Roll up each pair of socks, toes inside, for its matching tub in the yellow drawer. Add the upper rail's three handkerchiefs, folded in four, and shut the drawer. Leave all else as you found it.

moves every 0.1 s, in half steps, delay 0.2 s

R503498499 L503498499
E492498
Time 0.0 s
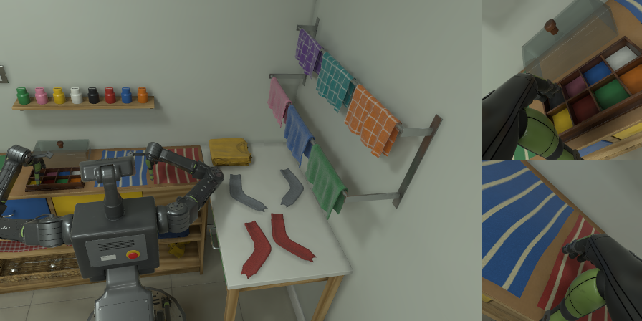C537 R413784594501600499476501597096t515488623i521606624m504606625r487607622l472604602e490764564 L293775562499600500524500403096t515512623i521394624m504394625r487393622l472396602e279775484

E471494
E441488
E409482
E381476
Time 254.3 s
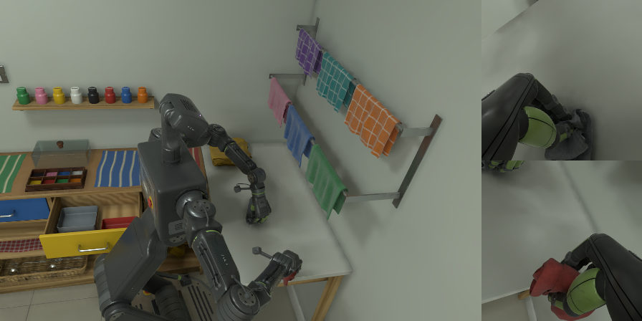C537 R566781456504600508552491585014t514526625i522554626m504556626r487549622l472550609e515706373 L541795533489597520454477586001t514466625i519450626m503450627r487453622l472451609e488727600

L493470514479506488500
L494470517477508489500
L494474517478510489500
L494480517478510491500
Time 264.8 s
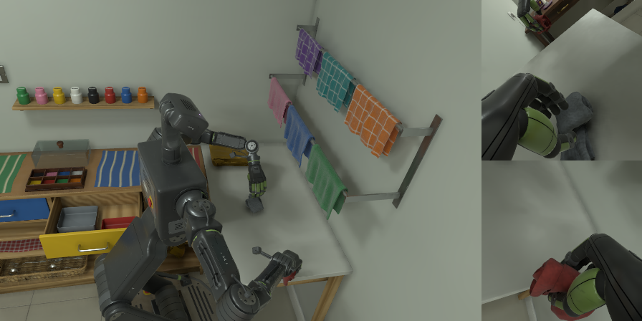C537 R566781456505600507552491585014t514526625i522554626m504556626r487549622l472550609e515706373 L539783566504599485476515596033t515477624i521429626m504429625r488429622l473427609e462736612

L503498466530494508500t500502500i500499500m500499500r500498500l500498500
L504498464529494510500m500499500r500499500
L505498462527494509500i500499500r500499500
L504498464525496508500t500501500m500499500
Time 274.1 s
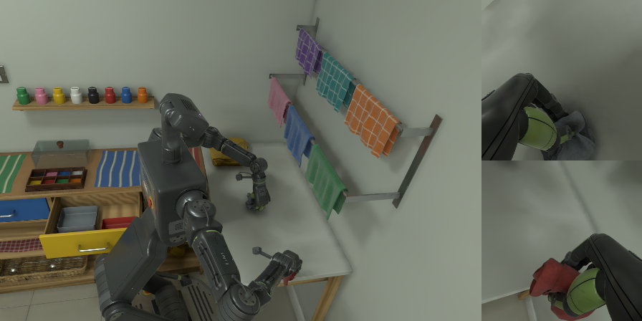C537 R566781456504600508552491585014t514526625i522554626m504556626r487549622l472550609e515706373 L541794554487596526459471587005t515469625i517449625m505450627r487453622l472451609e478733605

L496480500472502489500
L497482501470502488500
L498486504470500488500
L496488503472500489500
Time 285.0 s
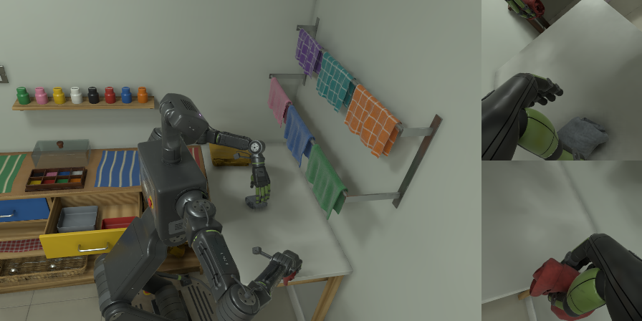C537 R566781456504600508552491585014t514526625i522554626m504556626r487549622l472550609e515706373 L541777559499600503473497596090t515506624i521401626m504401626r487401622l472401605e469734610

L498526513496484498500e481506506
L501534516496480498500t500502500i499498500
L500542513496484498500
L498544508498492499500
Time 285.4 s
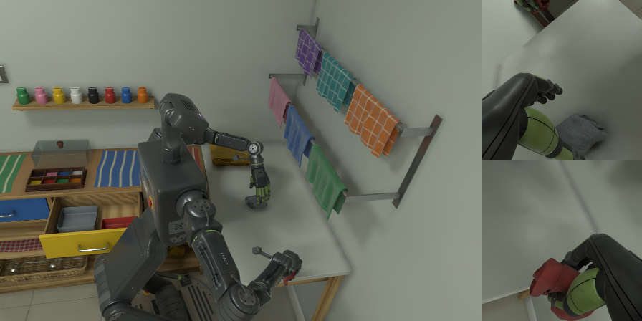C537 R566781456504600508552491585014t514526625i522554626m504556626r487549622l472550609e515706373 L541781561500600502465498594096t515509624i522397625m503398626r487397622l472398604e467735611

L496542503
L498536499
L498528499
L497520501
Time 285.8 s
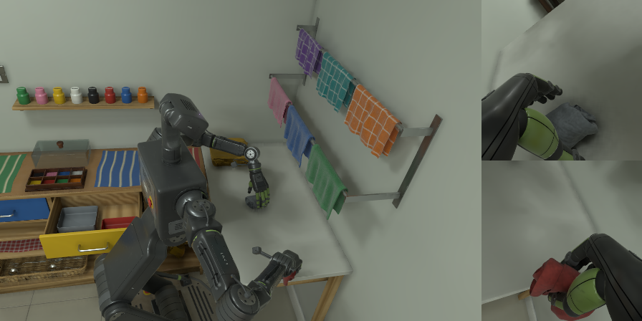C537 R566781456505600508552491585014t514526625i522554626m504556626r487549622l472550609e515706373 L542790563500600500458500591096t515509624i521399626m503397626r487397622l472398603e464739610

hold
L497502501
hold
hold
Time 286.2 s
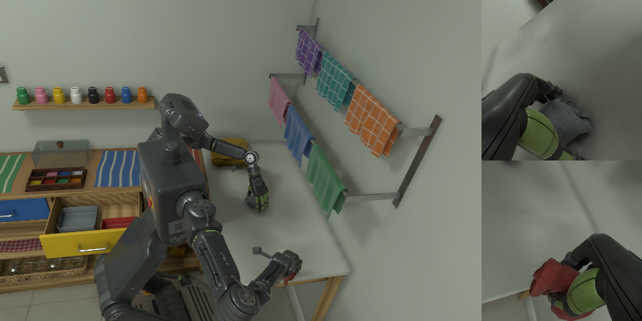C537 R566781456504600508552491585014t514526625i522554626m504556626r487549622l472550609e515706373 L542795562500600500458500591096t515509624i521399626m503397626r487397622l472398603e464741609

hold
Lt500494501i500501500m501504500r500504500l500501501
Lt500486501i500509500m501511500r500511500l500506503
Lt500487500m500511499r500511500l500507504
Lt500490500i501507499m500511500r500511500l500510504
Lt500490500i501507499m500512500r500512500l500511503
Lt500487500i500510499m500512500r500512500l500511502
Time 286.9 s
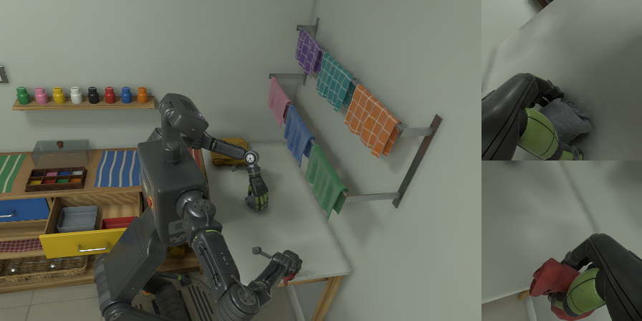C537 R566781456504600508552491585014t514526625i522554626m504556626r487549622l472550609e515706373 L542795562500600500458500591075t515497625i520408626m504407625r487406622l472404607e464741609

Lt500489500i500510500m500512500r500512500l500514500
Lt500490500i500512500m500512500r500512500l500511500
Lt500491500i500512500m500512500r500511500l500511500
Lt500492500i500511500m500505500r500506500l500505500
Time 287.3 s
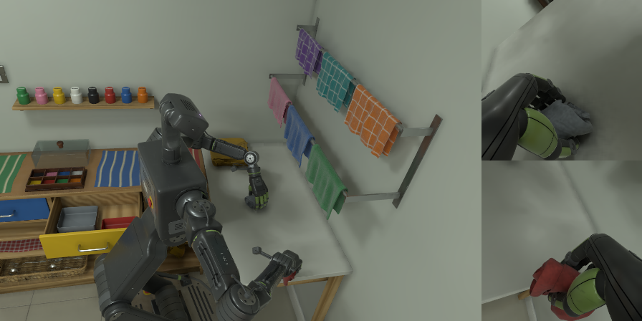C537 R566781456504600508552491585014t514526625i522554626m504556626r487549622l472550609e515706373 L542795562500600500458500591050t515484625i521418625m504421625r487421622l472419610e464741609

Lt500496500i500505500m500504500r500504500l500504500
Lt500499500i500501500r500505500l500505500
Lt501495498i500503499m500504499r500506500l500507500
Lt501493498m500504499r500506500
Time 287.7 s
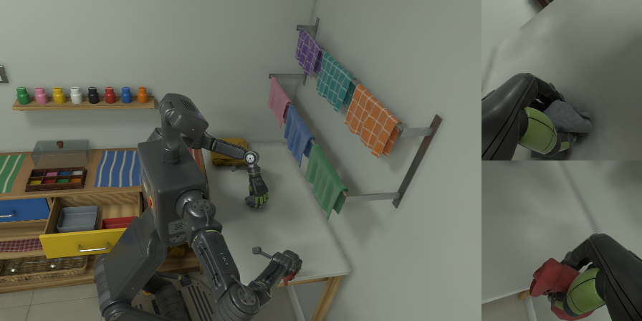C537 R566781456504600508552491585014t514526625i522554626m504556626r487549622l472550609e515706373 L542795562500600500458500591030t515476625i521431626m504431626r487431622l472429609e464741609

hold
Lt500497500
Li500501500
Ll500501500
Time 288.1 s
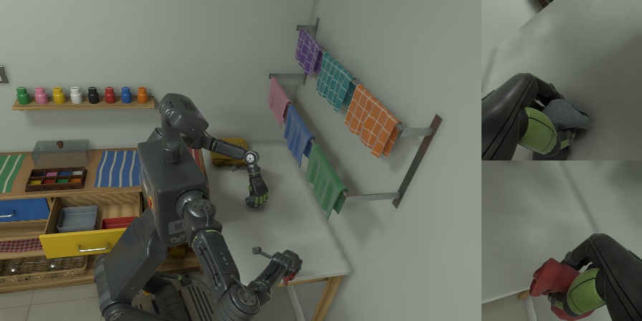C537 R566781456504600508552491585014t514526625i522554626m504556626r487549622l472550609e515706373 L542795562500600500458500591021t516470623i521433625m504435625r487438622l472435609e464741609

Lm500501500r500501500l500502500
Lt499500500
Lt500501500
Lr500501499
hold
Lt500501500
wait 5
R495492515 L497484501498498499500
R490486533 L497466501
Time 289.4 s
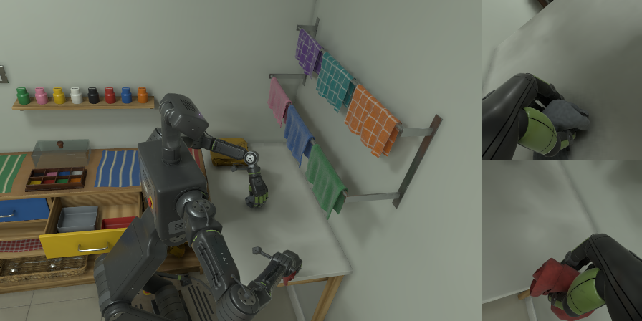C537 R566781456504600508552491585014t514526625i522554626m504556626r487549622l472550609e515706373 L542795562500600500458500591023t515473624i521434625m504436625r487439621l472437609e464741609

R484478555 L498450504496494498500
R480476568 L498440504495492497500
R479478574497502501500 L498444504495490497500
R478482576 L497456505495486497500
